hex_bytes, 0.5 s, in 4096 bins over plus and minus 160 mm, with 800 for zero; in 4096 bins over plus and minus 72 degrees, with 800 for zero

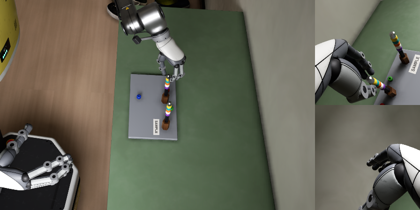R -166 885 534, 63 -7 77, 77 4 -63, 104, tips 9 -10 133, 25 112 135, 7 113 135, -11 113 131. L 150 1279 1081, -1 100 0, -81 -1 58, 20, tips 16 -32 134, 26 -69 136, 7 -69 135, -11 -43 71. Base. Camera 1444, 7 80 59, 100 -9 0

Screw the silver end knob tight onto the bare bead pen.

7FA80F7F28008008000008008008008008008008008008008008008008187EC7F87FE80A3EBF348097CB80C80184C801800849801800800800800800800
